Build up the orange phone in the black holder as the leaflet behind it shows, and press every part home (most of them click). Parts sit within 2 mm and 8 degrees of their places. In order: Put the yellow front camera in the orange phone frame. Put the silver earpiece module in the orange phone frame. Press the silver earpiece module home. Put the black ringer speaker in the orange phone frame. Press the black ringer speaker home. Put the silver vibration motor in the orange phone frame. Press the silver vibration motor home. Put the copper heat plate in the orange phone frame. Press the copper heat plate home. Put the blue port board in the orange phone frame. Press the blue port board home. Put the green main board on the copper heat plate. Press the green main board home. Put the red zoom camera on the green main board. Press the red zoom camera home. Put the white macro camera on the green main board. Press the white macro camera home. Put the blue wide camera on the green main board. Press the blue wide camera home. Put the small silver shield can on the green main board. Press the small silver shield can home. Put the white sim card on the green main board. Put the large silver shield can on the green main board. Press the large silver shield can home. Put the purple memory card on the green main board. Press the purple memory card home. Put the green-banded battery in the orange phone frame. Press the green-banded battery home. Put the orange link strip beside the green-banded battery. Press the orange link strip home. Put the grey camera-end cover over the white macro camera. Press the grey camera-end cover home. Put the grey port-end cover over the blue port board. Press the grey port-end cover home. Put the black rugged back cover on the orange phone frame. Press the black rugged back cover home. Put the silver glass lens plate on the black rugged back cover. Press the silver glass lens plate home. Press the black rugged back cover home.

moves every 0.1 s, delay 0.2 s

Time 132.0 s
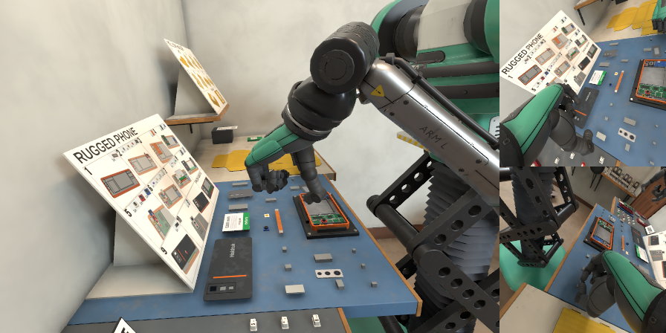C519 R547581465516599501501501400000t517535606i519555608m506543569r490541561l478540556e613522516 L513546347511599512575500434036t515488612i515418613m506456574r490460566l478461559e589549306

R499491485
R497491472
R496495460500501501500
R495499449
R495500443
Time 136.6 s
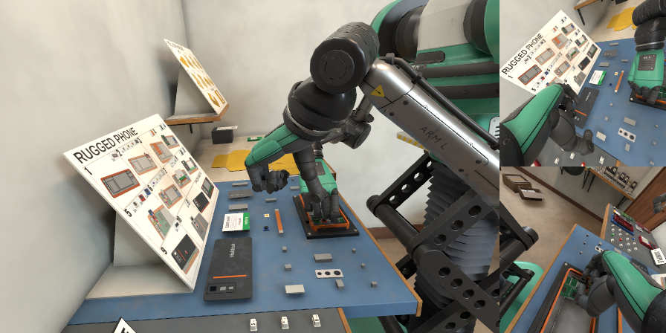C519 R542582389516599500497501400004t518533606i518561608m506543573r490541565l479540558e584553475 L513546347511599512575500434036t515488612i515418613m506456574r490460566l478461559e589549306

hold
R499502501t500504500i501495500
R499504502
Rt500504500i501495500
Ri501495500
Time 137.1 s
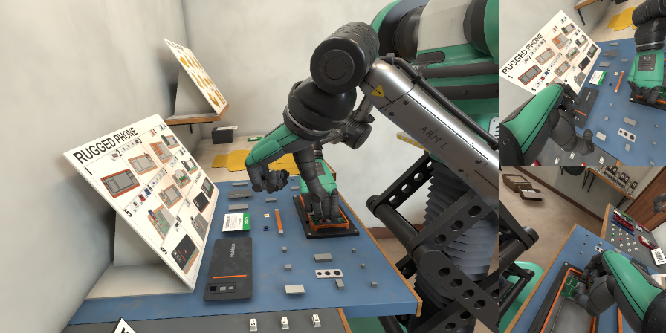C519 R542583389516599500497501400000t518536606i519557608m506543574r490541565l478540559e584553475 L513546347511599512575500434036t515488612i515418613m506456574r490460566l478461559e589549306

Ri500495499
Rt500502500
R500500500t500503500i500498500
R500503500t500504500
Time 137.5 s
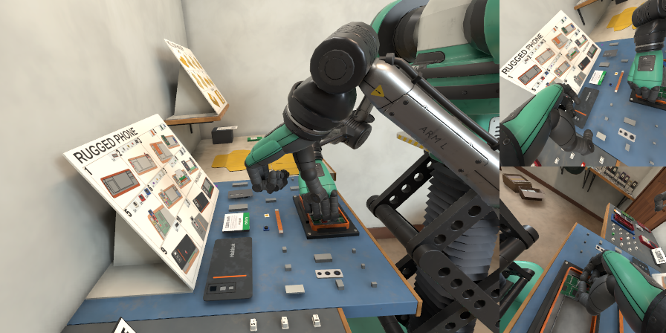C519 R542583389516599500497501400000t518538606i519552608m506543574r490541565l478540559e584553475 L513546347511599512575500434036t515488612i515418613m506456574r490460566l478461559e589549306

R500506500t500504500
R500507500t500502498i500497498m500500499
R501508500m500500497r500500498l501500498
R501508500r500500497
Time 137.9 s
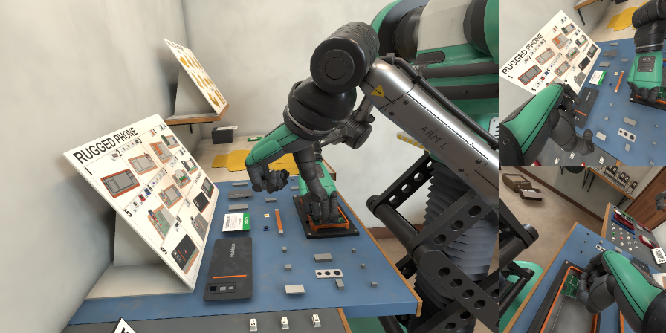C519 R542584389516599500497500400000t518541606i519552608m506543574r490541565l478540559e584553475 L514546347511599512575500434036t515488612i515418613m506456574r490460566l478461559e589549306

R500508501m500500497l500500497
R501507501500500500500r500500497
R501508501t500502501m500500498
hold
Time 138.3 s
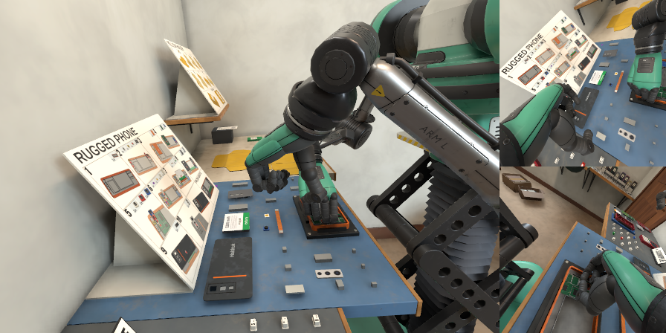C519 R542585389516599499497500400000t518540604i519551606m507543570r490541562l478540556e585553475 L514546347511599512575500434036t515488612i515418613m506456574r490460566l478461559e589549306

hold
hold
R500496502501502499500 L497505507500504500500t501495495i501506495
R499483506501504499500 L495511516500508500500t502489494i502511495
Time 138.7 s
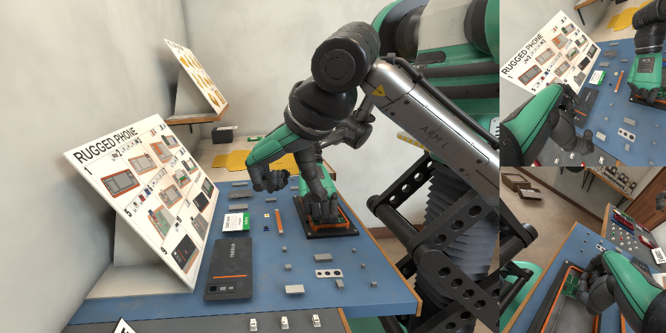C519 R542585389515599499497500400000t518540604i519551606m507543569r490541561l478540556e585553475 L514546347511599512575500434036t515488612i515418613m506456574r490460566l478461559e589549306

R493474515500507500500 L494518525500512500500t502489495i502511496
R489473526500510500500r500501499l501501499 L494521531500515501500t501490498i501509499
R484474537500514500500 L493524536501518501500t501492500
R482475543500516500500 L492526538501519501500t501494500i501505500
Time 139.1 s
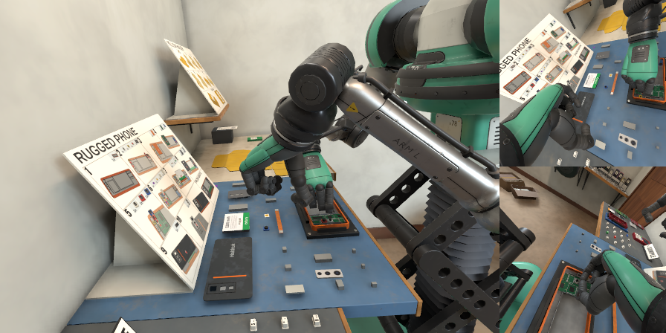C519 R539577394515599499487501401000t518540606i519551608m507543569r490541561l478540555e585551479 L511552355512599510564500423018t517476606i517431608m506456574r490460566l478461559e586549308

R480475547500517500500 L492527539500520500500t500498500i500501500
R479475547500517500500 L492527539500520501500t499505499i500504499m500500499r500500499l501500499e481501523
R479475547500517499500 L492527539500519501500t499503500i500502500m500500501r501500500l501500501
R479476547500517499500e508490518 L492527539501519501500t500499500i500500501m500500501r500500501
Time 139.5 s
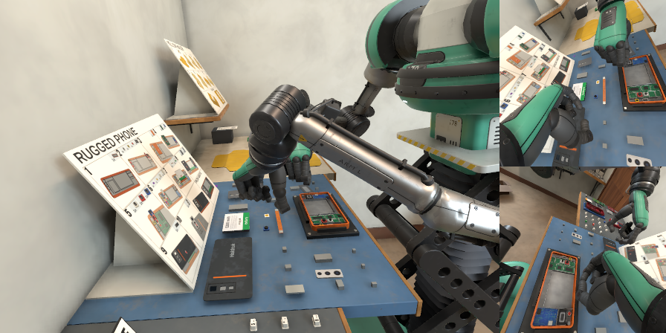C519 R531566412514599495464500407000t518540606i519551608m507543569r490541560l479541555e588547490 L507563371514599506540500408012t517472606i517434607m506456574r490460566l478461559e578549315

R480476547500517500500e507490516 L492526537500519501500t500498500i500501500m500500499r500500499l500499500
R480476547500517500500e506489515 L493526535500518501500t501499500i500501500m499500500r499500500l500499500
R480476546501516500500e503488514 L494524529500515501500m499500500
R480477544501516500500 L496521521501513500500t501497499i501503499m500500499r500500499l500500499
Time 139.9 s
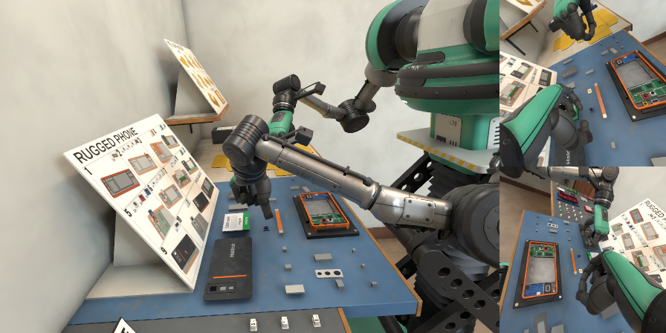C519 R522556431512599491443500418000t518540606i519551608m507543569r490541560l479541555e591542498 L503574386515599502514500401011t517472606i518436608m506457573r490460565l479461559e569548325

R483479538501514500500 L498518511501510500500t500499500i500501500m500500501r501500500l500501500
R487483530500511500500 L499515504501507501500t500497499i500503499m500500499r500500499l500500499e494497501
R493490517500506500500 L500509500500503501500t500499501i500499501m500500501r500500501l500500501
R497497507 Li500499500
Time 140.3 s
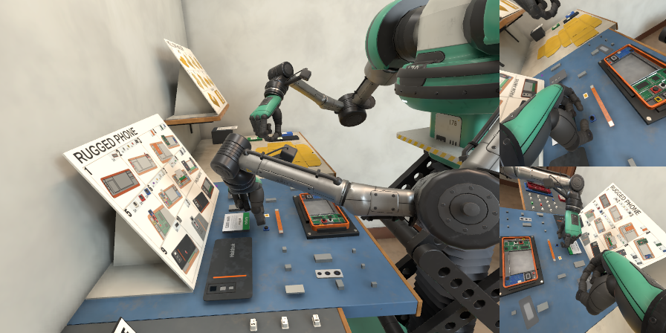C519 R514547446510599489428500431000t518540606i519551608m507543569r490541560l479541555e592538502 L502582392515599500499501400008t518470606i518438607m506457574r490460565l478461559e564546330

R500500501
hold
hold
hold
hold
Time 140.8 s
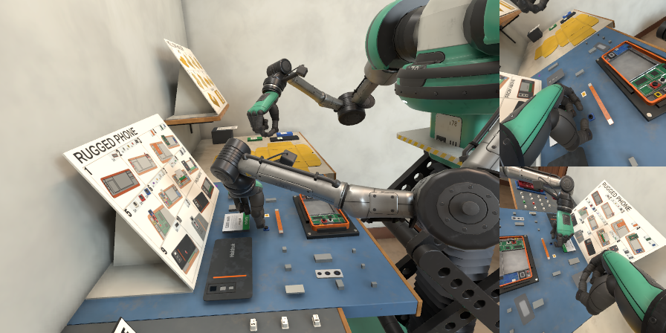C519 R513547448510599489427500432000t518540606i519551608m507543569r490541560l479541555e592538502 L502583391515599500498500400008t518470607i518437608m506457574r490460566l478461560e564546329

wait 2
L503504499
L506508499
Rt500501499 L507510499
L506509500
L503508500
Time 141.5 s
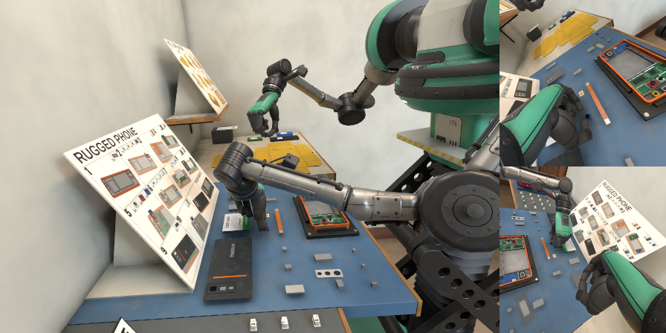C519 R513547448510599489427500432000t518540606i519551608m507543569r490541560l479541555e592538502 L504585391515599500498500400008t518470607i518437608m506457574r490460566l478461560e566547329

L501506500500500499500
Rm500501499 L500504500
hold
L501500500
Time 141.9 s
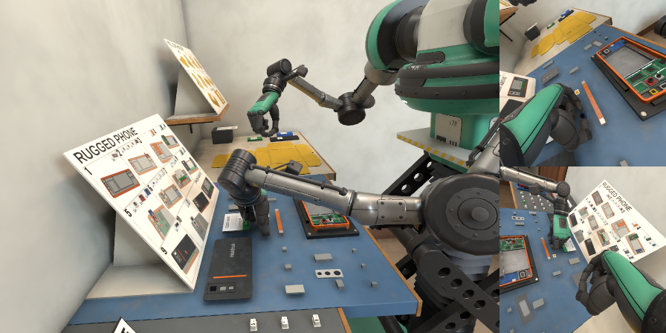C519 R513547448510599489427500432000t518539606i519551608m507544568r490541560l479541555e592538502 L504588391516599500498500400008t518470607i518437608m506457574r490460566l478461560e567547329

hold
Lt500497499i500502500
Lt500495499i500505500
Lt500495500
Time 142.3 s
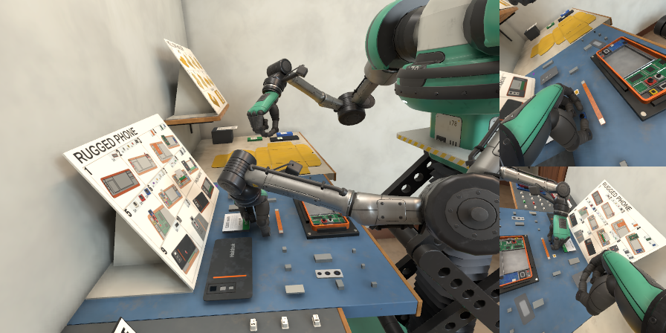C519 R513547448510599489427500432000t518539606i519551608m507544568r490541560l479541555e592538502 L505588391516599500498500400007t518469607i518437608m506457574r490460566l478461560e567548329

Li501505500
Lt500501500i500501500
Lt500501499i500502499m500500499r500500499l501500499
Lm500500497r500500497l501500497
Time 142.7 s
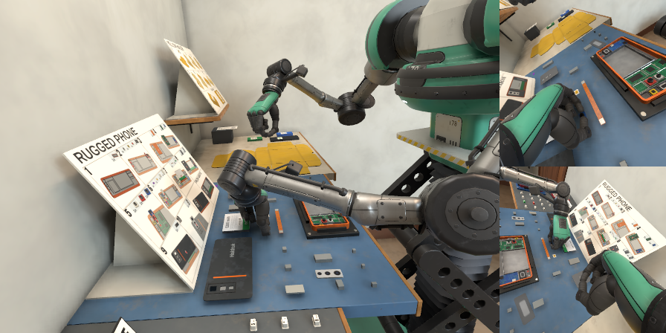C519 R513547448510599489427500432000t518539606i519551608m507544568r490541560l479541555e592538502 L505588391516599500498500400002t518466607i518441608m506457574r490460566l478461560e567548329

L500497500t500499499i500503499
L500495500m500500497r500500497l500500497
L500492500t500498499m500500497r500499498
L500490500r500499498l500499498
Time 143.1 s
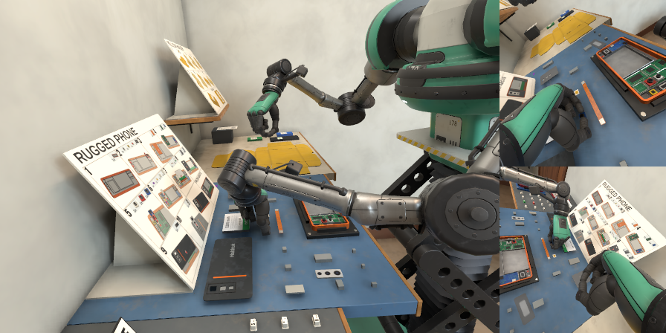C519 R513547448510599489427500432000t518539606i519551608m507544568r490541560l479541555e592538502 L504587391516599500498500400002t518467606i518442608m506457571r490460563l479461557e567547329

Rt500502499 L500488500
L500488500
L500492500
hold
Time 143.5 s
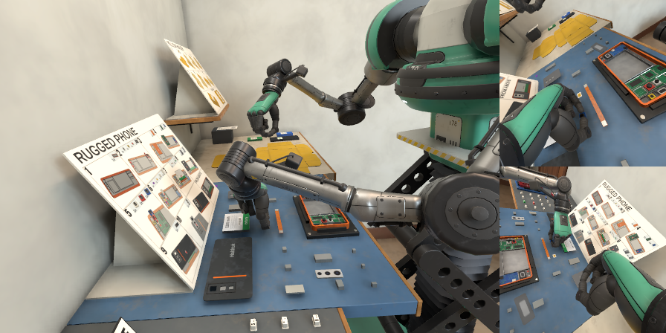C519 R513547448510599489427500432000t517539606i519551608m507544568r490541560l479541555e592538502 L505583391515599500498500400002t518466606i518442608m506457569r490459561l479460555e566547328

hold
L504495499
L510490498
L520491497
L529495496500499500500
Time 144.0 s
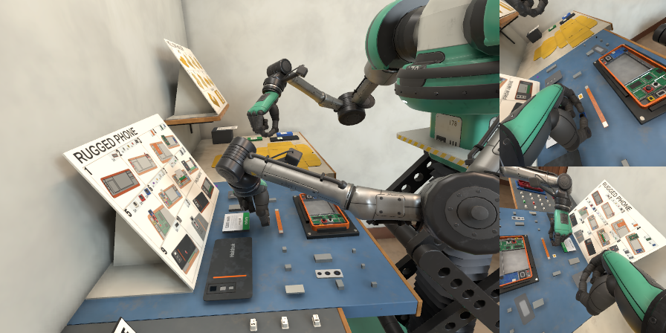C519 R513547448510599489427500432000t517539606i519551608m507544568r490541560l479541555e592538502 L506581391516599500498500400002t518466606i518442608m506457569r490459561l479460555e567547327

L537498495
L541499495
L539500495
L533500496
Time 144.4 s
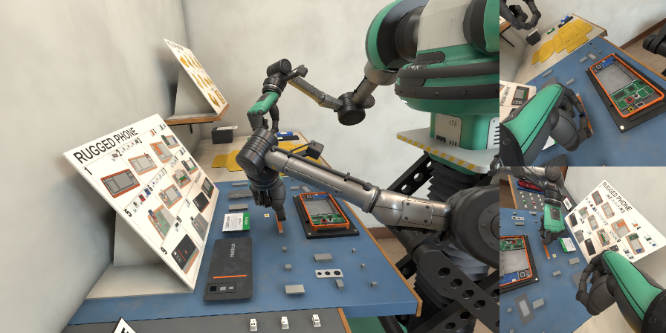C519 R513547448510599489427500432000t517539606i519551608m507544568r490541560l479541555e592538502 L518579390515599500499500400002t518466606i518442608m506457569r490459561l479460555e577551321

L525501497501500500500
L520502498
L513504498
L509505498
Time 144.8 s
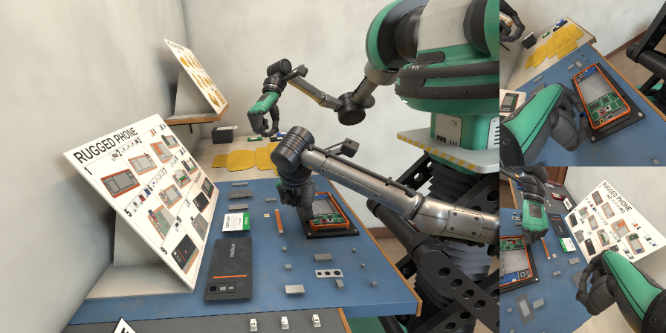C519 R513547448510599489427500432000t517539606i519551608m507544568r490541560l479541555e592538502 L530579389514599501500501400002t518466606i518442608m506457569r490459561l479460555e586553316

hold
hold
hold
L500503501499500499500
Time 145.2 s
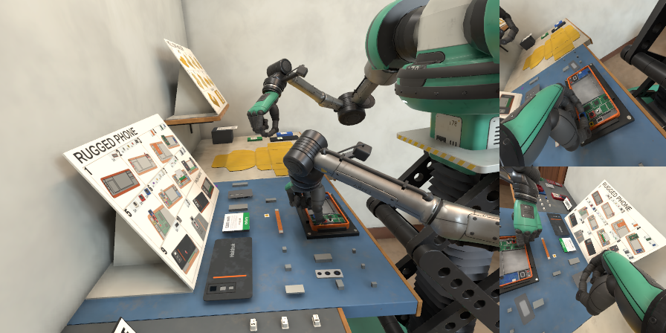C519 R513547448510599489427500432000t517539606i519551608m507544568r490541560l479541555e592538502 L534581388514599501499501400002t518466606i518442608m506457569r490459561l479460555e588553315

L500506501
L500507500
L500505500500499500500
L500503500
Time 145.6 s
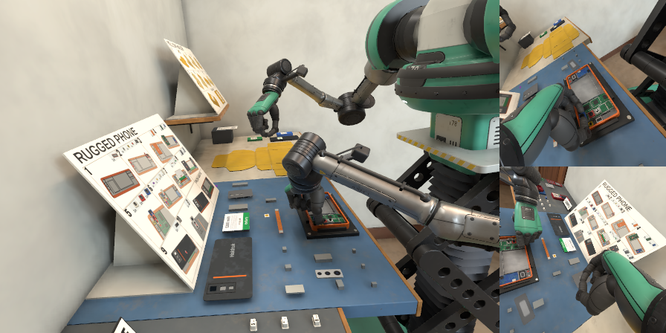C519 R513547448510599489427500432000t517539606i519551608m507544568r490541560l479541555e592538502 L534583388516599500499500400002t518466606i518442608m506457569r490459561l479460555e588553316

hold
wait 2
Lt500499499i500501499
Lt500499500i500501500
Lt500501500i500499500
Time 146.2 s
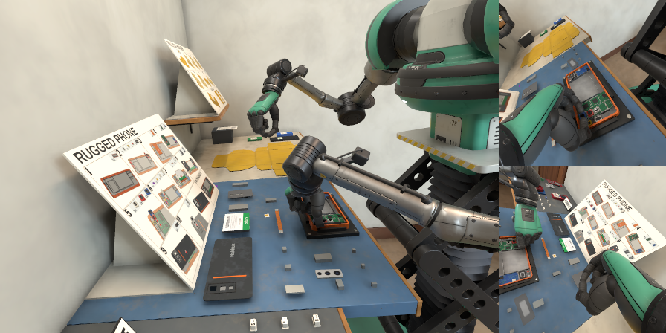C519 R513547448510599489427500432000t517539606i519551608m507544568r490541560l479541555e592538502 L534584388515599500500500400002t518467606i518442608m506457569r490459561l479460555e589553316

Lt500502500i500498500
Lt500503501i500497500
Lt500502500i499496500m500500501r500500501l500500501
Lt500501500m500500503r500500502l500501502
Lm500500502l500500502
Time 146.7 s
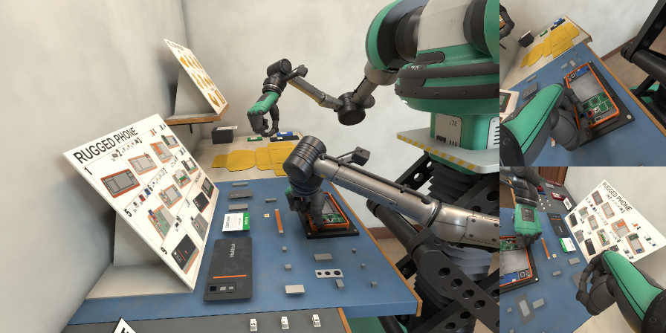C519 R513547448510599489427500432000t517539606i519551608m507544568r490541560l479541555e592538502 L534584389515599500500500400006t518469607i518439608m506457569r490459561l479460555e588553316

L500499499t500499500m500500502r500500502l500501502
L500497500m500500502r500500502l500500502
L500494500
L500492500m500500502r500500502l501500501
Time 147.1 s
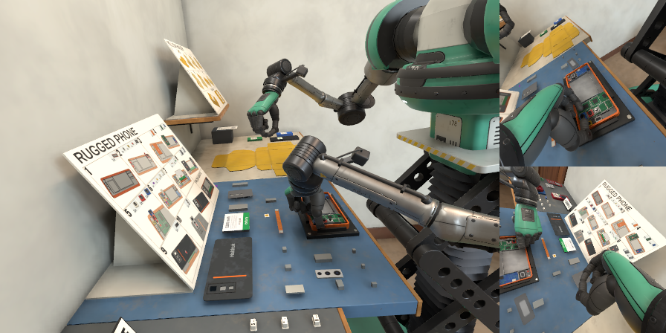C519 R513547448510599489427500432000t517539606i519551608m507544568r490541560l479541555e592538502 L533583388515599500500500400007t518469607i518437608m506457571r490459564l478460557e588553316

L500493500m500499502r500501501
Lr500501501l500501501
hold
Ll500500501
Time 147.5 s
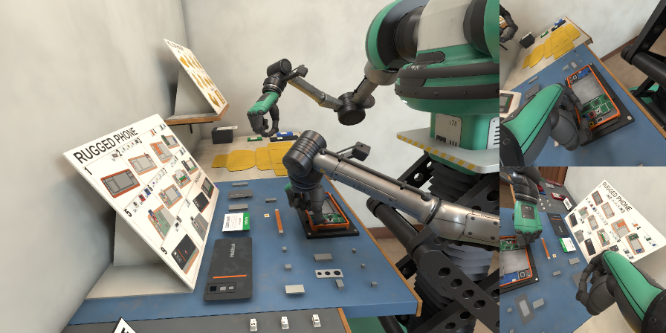C519 R513547448510599489427500432000t517539606i519551608m507544568r490541560l479541555e592538502 L533581388515599500500500400007t518468607i518437608m506457574r490460566l479461559e588553315

hold
L500501499t500496500i501506500
Rt500501499 L500503499
L500504499t500496500i501506500
Li501506500
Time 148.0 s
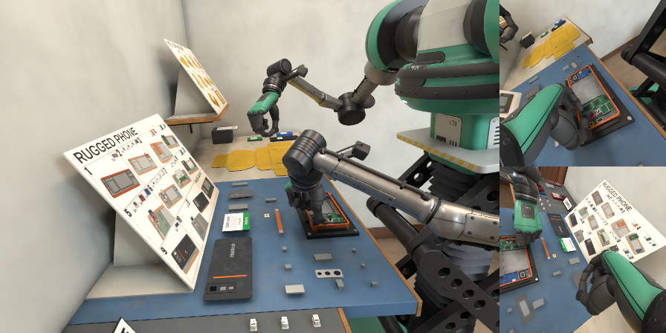C519 R513547448510599489427500432000t517539606i519551608m507544568r490541560l479541555e592538502 L533581388515599500500500400002t518466607i518441608m506456574r490460566l479461560e588553315

Li501506500
Lt500499500i501505499
Lt500498500i500503499
L500501500t500497500
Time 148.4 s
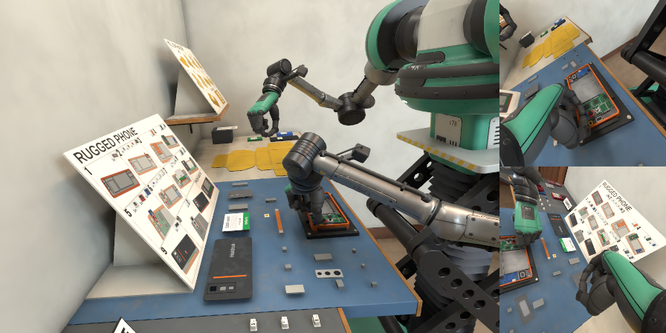C519 R513547448510599489427500432000t517539606i519551607m507544568r490541560l479541555e592538502 L533582388515599500500500400000t518463607i520448608m506456574r490460566l479461560e588553315

L500504500t500496500
L500506500t500495500
L501508500t500499499i500501499
L501508500t500499499i500503499m500500498r500500498l500500498
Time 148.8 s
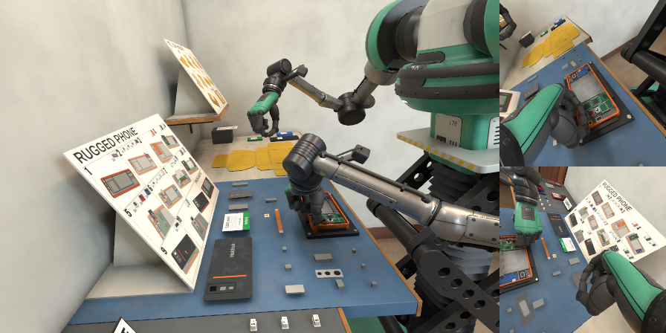C519 R513547448510599489427500432000t517539606i519551607m507544568r490541560l479541555e592538502 L533583388515599500500500400000t518460606i519448608m506456574r490460566l479461560e588553315

L500508500m500500497r500500497
Rt500502500 L500507500i500502500m500500497l501500497
L501507499m500500497r500500497
L501508499
